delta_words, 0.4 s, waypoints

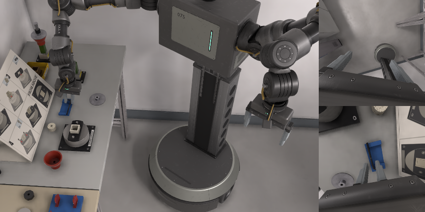R -422 1367 1217, -13 99 1, -99 -13 7, 21. L 322 949 720, 0 100 0, -80 0 60, 110. Camera 1413, 0 76 65, 100 0 0

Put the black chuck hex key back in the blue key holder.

R right 38 up 74 near 2 tipright 6 open 39 L right 1
